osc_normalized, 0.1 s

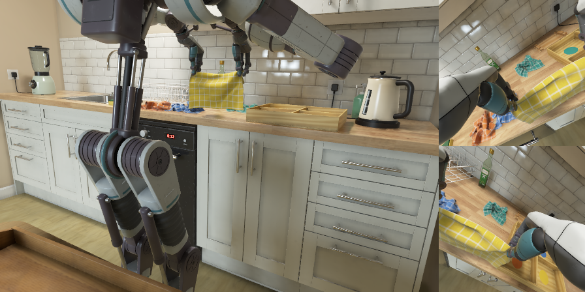R 552 -71 1131, 0 -1 -100, 100 -1 0, 0, tips 20 49 155, 26 66 155, 5 61 154. L 553 171 1129, 0 1 -100, -100 0 0, 0, tips 22 -50 154, 31 -67 156, 7 -62 155. Base. Camera -654 -606 1128, 86 45 -25, 47 -88 3

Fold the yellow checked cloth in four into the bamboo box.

[0.000, 0.000, 0.000, 0.000, 0.000, 0.000, 1.00, 0.000, 0.000, 0.000, 0.000, 0.000, 0.000, 0.000, 0.000, 0.000, 0.000, 0.000, 0.000, 0.000, 0.000, 0.000, 1.00, 0.000, 0.000, 0.000, 0.000, 0.000, 0.000, 0.000, 0.000, 0.000, 0.000, 0.000, 0.000]
